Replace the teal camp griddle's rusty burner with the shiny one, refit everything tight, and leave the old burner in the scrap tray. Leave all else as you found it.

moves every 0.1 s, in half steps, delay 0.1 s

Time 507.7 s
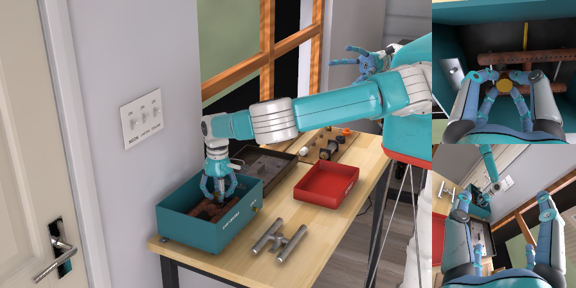C525 R595618630412506453453491588126t500427623i572500623m500572623r428500623e691664673 L495689565500600500510500400030t500522622i521500622m500479622r478500622e527607506

L501498498500604500500t500502501m500498501r498500501
L503498500500612500500i503500501
L503498500500614500500e500494500
L501498498500614500500t500501500
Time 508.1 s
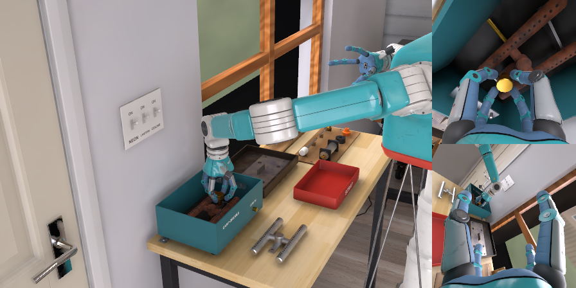C525 R595618630412506453453491588126t500427623i572500623m500572623r428500623e692664673 L495689565500600500435500424033t500523623i523500623m500477623r476500623e527607506

L500496500502614501500m500499500
L501496498500614500500
L501496498500616500500
L500498500500616500500
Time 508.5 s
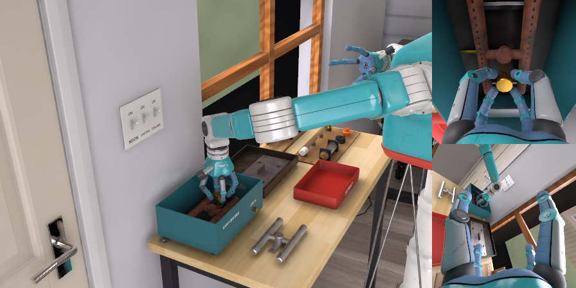C525 R595618630412506453453491588126t500427623i572500623m500572623r428500623e692664673 L495689565500600500400500500034t500524623i524500623m500476623r476500623e527606506

L500498500500614500500
L501498498500614500500
L501498498501614498500e500494500
L501498498501614498500
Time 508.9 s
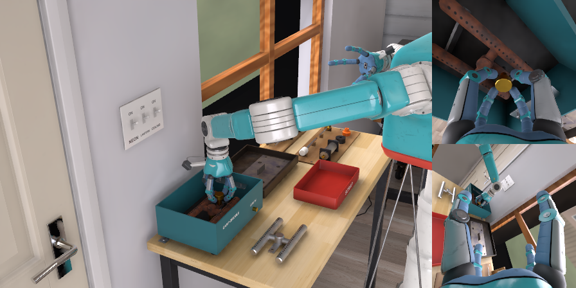C525 R595618630412506453453491588126t500427623i572500623m500572623r428500623e692664673 L495689565500600500435500576034t500524623i524500623m500476623r476500623e527606506

L500496500500614500500
L501498498500614500500
L503498500502614501500
L503498500502614501500
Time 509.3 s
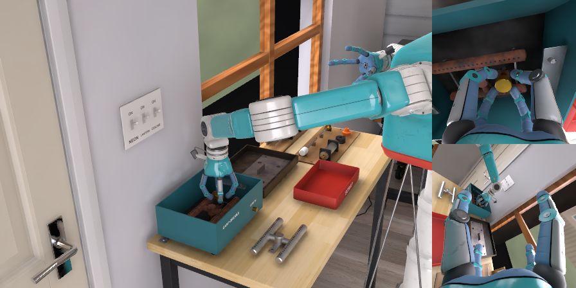C525 R595618630412506453453491588126t500427623i572500623m500572623r428500623e691664673 L495689565500600500514500599035t500524623i524500623m500476623r476500623e527606506

L500496500500594500500t500496500i495500500m500504500r505500500
L500496500500558500500
L500498500500526500500t500496500i495500500r505500500
L501498498500510500500t500496500i495500500m500504500r505500500
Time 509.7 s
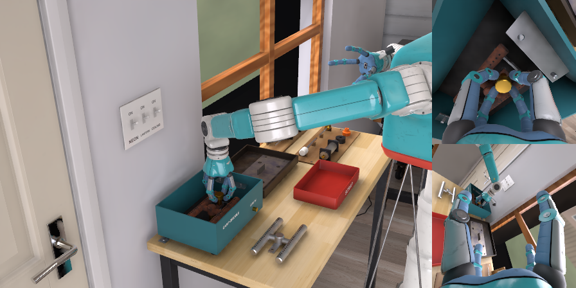C525 R595618630412506453453491588126t500427623i572500623m500572623r428500623e691664673 L495689565500600500558500581028t500520623i520500623m500479623r480500623e527606507

Lt500496500i495500500m500504500r501500500
Lt500496500i500500499m500499500
Lt500494497i488500495m500510496r512500495
L501498498500474500500t500479487i468500478m500531480r533500478
L501498498500430500500t500468474i456500458m500544460r544500458
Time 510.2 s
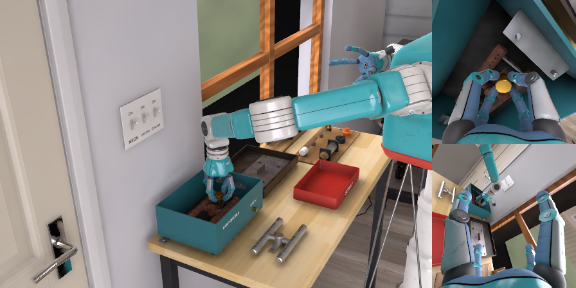C525 R595618630412506453453491588126t500427623i572500623m500572623r428500623e691664673 L495689565500600500558500582023t500517623i518500623m500480623r482500623e527606506

L501496498500400500500t500466470i454500451m500545453r545500451e500494500
L501496498500390500500t500467471i455500452m500544454r544500452
L501496498500388500500t500470476i457500459m500542461r542500460
L504496498500388500500
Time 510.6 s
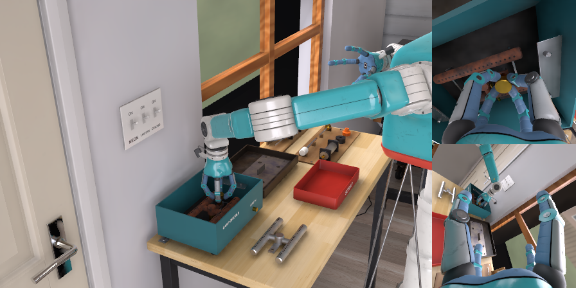C525 R595618630412506453453491588126t500427623i572500623m500572623r428500623e692664673 L495689565500600500488500599020t500515622i517500622m500482622r483500622e527606507

L504496498500390500500t500474482i461500468m500538470r538500469
L504496498500390500500t500471478i458500462m500541464r541500463
L504496498500390500500t500469474i456500455m500543457r543500456
L504496498500388500500t500467472i455500452m500544454r544500453
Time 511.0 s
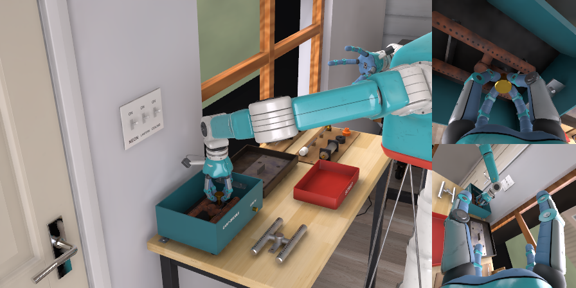C525 R595618630412506453453491588126t500427623i572500623m500572623r428500623e692664673 L495689565500600500419500559020t500516622i517500622m500482622r483500622e527606506

L506496499500388500500
L506496499500390500500i455500453m500544455
L504496501500390500500e500496500
L504496501500390500500
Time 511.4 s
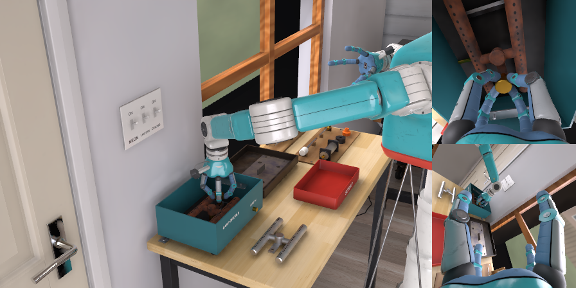C525 R595618630412506453453491588126t500427623i572500623m500572623r428500623e692664673 L495689565500600500402500480020t500516622i517500622m500482622r483500622e527606506

L504496501500390500500
L504496501501390498500
L504496501501390498500
L503496502500388500500
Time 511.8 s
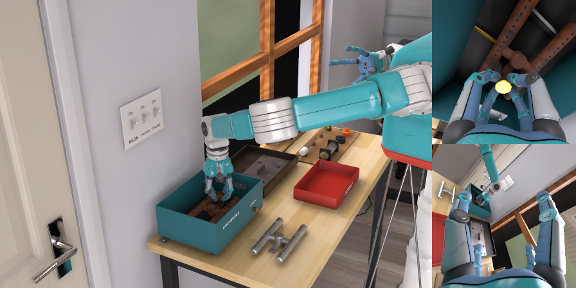C525 R595618630412506453453491588126t500427623i572500623m500572623r428500623e691664673 L495689565500600500449500414020t500516622i517500622m500482622r483500622e527607506

L503494502500414500500
L503492502500458500500
L502490501
L502490501
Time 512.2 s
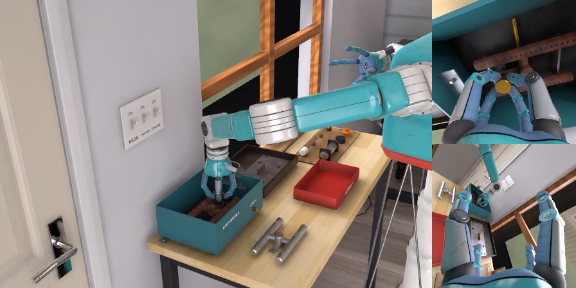C525 R595618630412506453453491588126t500427623i572500623m500572623r428500623e691664673 L495689565500600499497499400020t500515622i517500622m500482622r483500622e527607506

L502490501t500469475i457499457m500543458r543499457
Lt500474481i461499466m500539467r539499467
Lt500472478i459499462m500541463r541499463
Lt500469474i456499455m500543457r543499456
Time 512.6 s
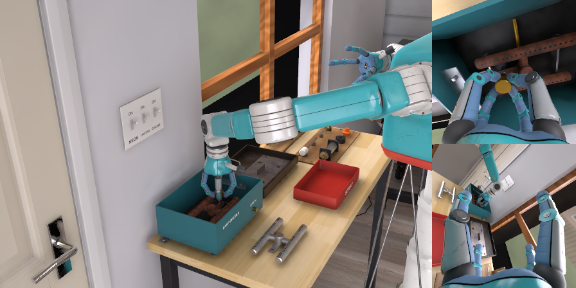C525 R595618630412506453453491588126t500427623i572500623m500572623r428500623e691664673 L495688565500600499496499400020t500516622i517500622m500482622r483500622e527606506

Lt500468472i455499452m500544454r544499453
L503488500
L503472500i455499453r544499454
L503458500500502500500t500468473r544499454
L501448498500504500500t500472478i458499461m500541462r541499462
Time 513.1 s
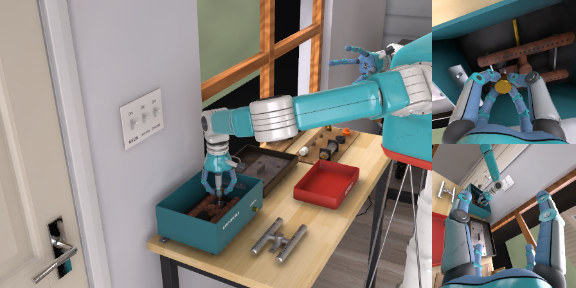C525 R595618630412506453453491588126t500427623i572500623m500572623r428500623e691664673 L495683565500600500496500400020t500515621i517500622m500482622r483500622e527604505

L511438498500510500500t500475483i461499468m500538469r538499469
L530426499500520500500t500472479i459499462m500541463r541499463e503456478
L557434499500526500500t500469475i456499456m500543457r543499457
L586462500500530500500t500468473i455499453m500544454r544499454
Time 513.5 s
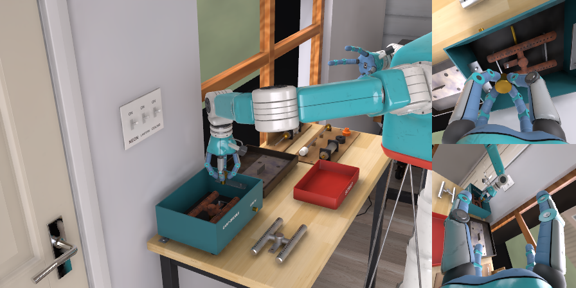C525 R595618630412506453453491588126t500427623i572500623m500572623r428500623e692664673 L502669565500600500483500402020t500516621i517500622m500482622r483500622e528596500

L600486500500532500500i455499453r544499454
L605496501500534500500i455499453r544499454
L605500501500536500500i455499453r544499454
L605500501500536500500
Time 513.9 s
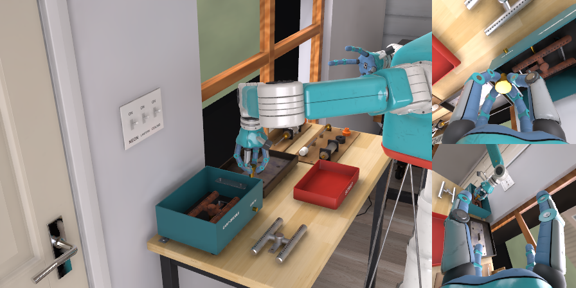C525 R595618630412506453453491588126t500427623i572500623m500572623r428500623e692664673 L524668566499600500458500409020t500516621i517500622m500482622r483500622e530594496

L595514501498534499500
L578544501498534499500
L556570501500532500500
L533582499501528498500e495546521
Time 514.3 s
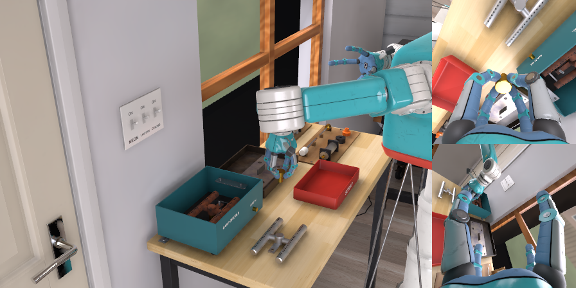C525 R595618630412506453453491588126t500427623i572500623m500572623r428500623e692664673 L541677566499600500436500423020t500516621i517500622m500482622r483500622e529600498

L516584499501524498500e498548520
L506580499500518500500e499546519
L504568498500512500500
L501550498
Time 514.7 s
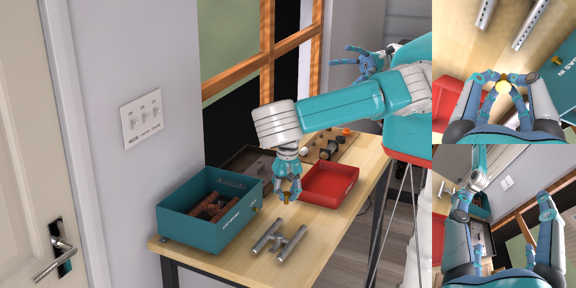C525 R595618630412506453453491588126t500427623i572500623m500572623r428500623e692664672 L544694566500600500426500433020t500516621i517500622m500482622r483500622e528609502

L501534498
L500522500
L500512500t500482489i471499481m500529481r529499481
Lt500499500i499500500m500501500r501500500
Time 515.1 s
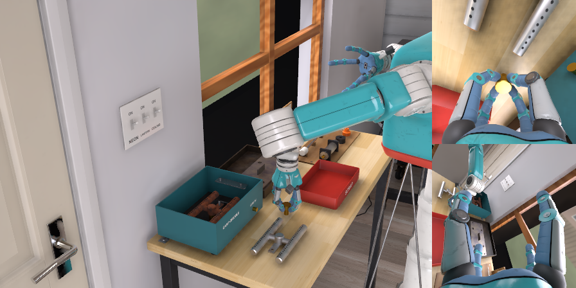C525 R595618630412506453453491588126t500427623i572500623m500572623r428500623e692664672 L544700566500600500426500433020t500516621i517500622m500482622r483500622e529613503

Lt500501500i501500500m500499500r499500500
Lt500502500i502500500m500498500r498500500
Lt500503500i502500500m500497500r497500500
Lt500506500i506500500m500495500r494500500
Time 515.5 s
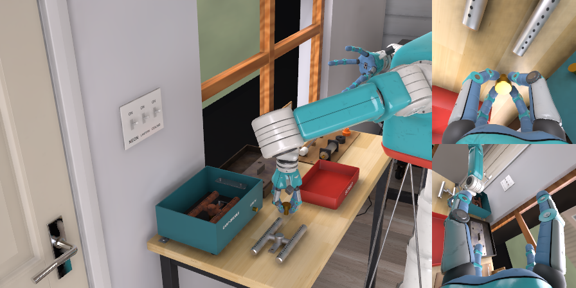C525 R595618630412506453453491588126t500427623i572500623m500572623r428500623e692664673 L544701566500600500426500433027t500519622i520500623m500479623r480500623e529613503

Lt500507501i506500500m500495500r494500500
Lt500504501m500497500
Lt500502501i502500500
hold
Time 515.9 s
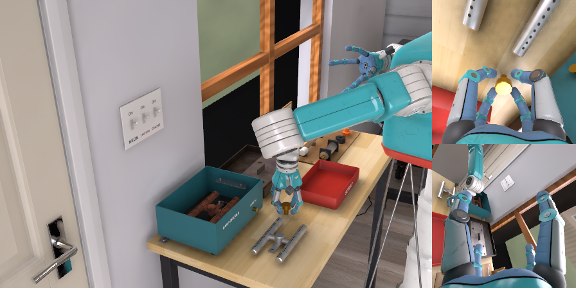C525 R595618630412506453453491588126t500427623i572500623m500572623r428500623e692664673 L544700566500600500426500433037t500525623i526500623m500475623r474500623e529613503

Lt500501500
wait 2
L501482498
L501464498499504502500
L500450500499520502500
L500444500500538500500
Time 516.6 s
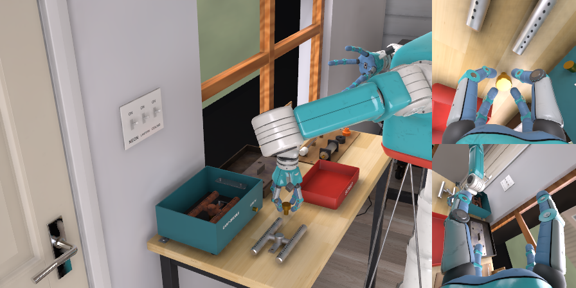C525 R595618630412506453453491588126t500427623i572500623m500572623r428500623e692664672 L544696566500600500424500436038t500526623i526500623m500475623r474500623e528609502

L500434500501558498500
L500428497498574499500
L497430498498580499500e499446492
L490436497500580500500
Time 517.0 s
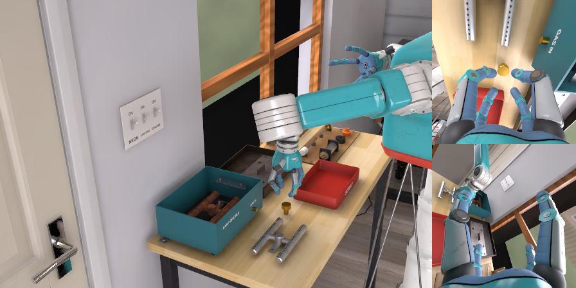C525 R595618630412506453453491588126t500427623i572500623m500572623r428500623e692664673 L543682566500600500403500477038t500526623i526500623m500475623r474500623e528599500

L472450495500580500500
L457466491498580499500
L448484490498580499500
L447494489500582500500
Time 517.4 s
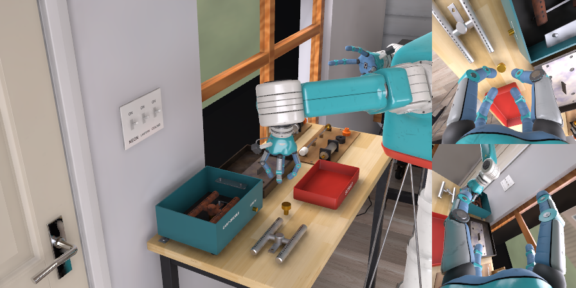C525 R595618630412506453453491588126t500427623i572500623m500572623r428500623e692664673 L536673564500600500407500536038t500526623i526500623m500475623r474500623e530593497

L447496489500582500500
L445496488500580500500
L444498489500580500500e501490498
L445498490500582500500
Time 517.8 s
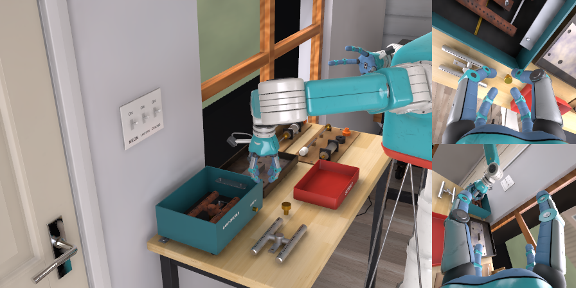C525 R595618630412506453453491588126t500427623i572500623m500572623r428500623e692664673 L524672562500600500443500582038t500526623i526500623m500475623r474500623e530591495

L447496492500582500500
L447498489500582500500
L447498489500582500500
L445498488500582500500
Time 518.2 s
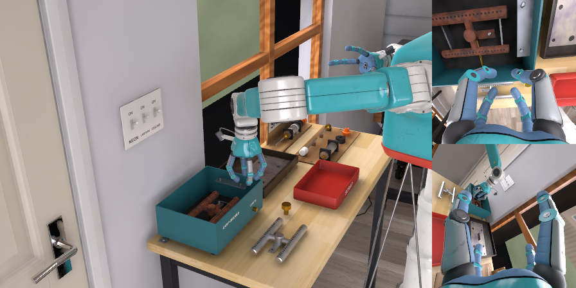C525 R595618630412506453453491588126t500427623i572500623m500572623r428500623e692664672 L512673560500600500501500600038t500526623i526500623m500475623r474500623e530591496

L445498488500580500500
L442498488500580500500
L441504490500582500500
L444514489500582500500
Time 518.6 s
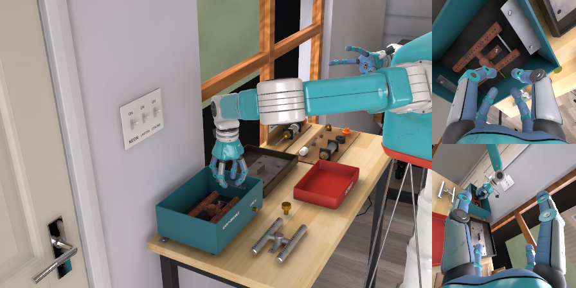C525 R595618630412506453453491588126t500427623i572500623m500572623r428500623e692664672 L499673558500600500557500582038t500526623i526500623m500475623r474500623e529593498

L455534490500580500500
L470550494502574501500e490524520
L483550496502562501500
L494538498500548500500
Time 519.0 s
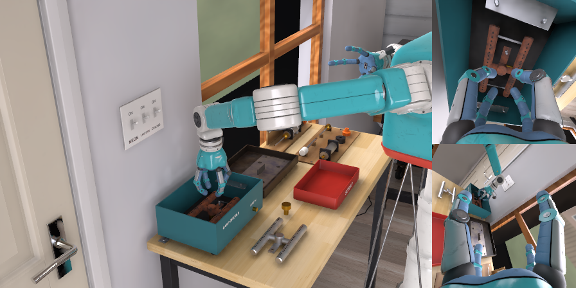C525 R595618630412506453453491588126t500427623i572500623m500572623r428500623e692664673 L490682556500600500592500538038t500526623i526500623m500475623r474500623e528599502

L500522500500526500500
L503508500
L501500498
hold
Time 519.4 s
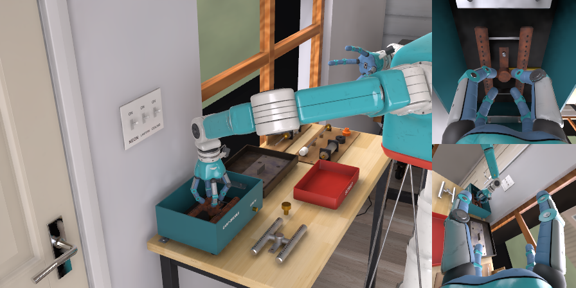C525 R595618630412506453453491588126t500427623i572500623m500572623r428500623e691664673 L490686556500600500597500523038t500526623i526500623m500475623r474500623e527601503

hold
hold
L501510498
L501522498
L501526498
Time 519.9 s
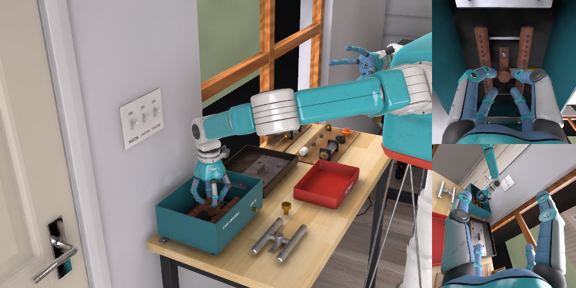C525 R595618630412506453453491588126t500427623i572500623m500572623r428500623e692664673 L490687556500600500597500523038t500526623i526500623m500475623r474500623e527601503

L501524498t500496500i496500500m500503500r503500500
L501518498t500495500i495500500r504500500
L500512500i495500500m500504500r504500500
Lt500495500i495500500m500504500r504500500
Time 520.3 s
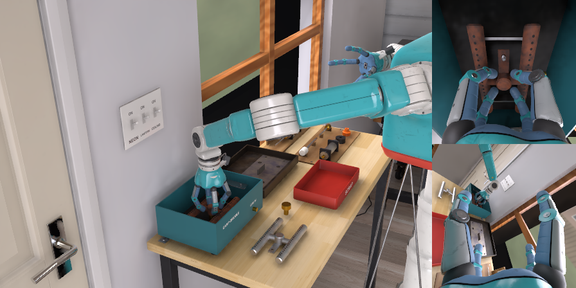C525 R595618630412506453453491588126t500427623i572500623m500572623r428500623e692664673 L490693556500600500597500523033t500523623i523500623m500476623r476500623e527604504

Lt500495500i495500500r504500500
Lt500495500i495500500m500504500r504500500
Lt500499500i495500500m500504500r505500500
L501498498t500499499i498500499m500501500r501500499
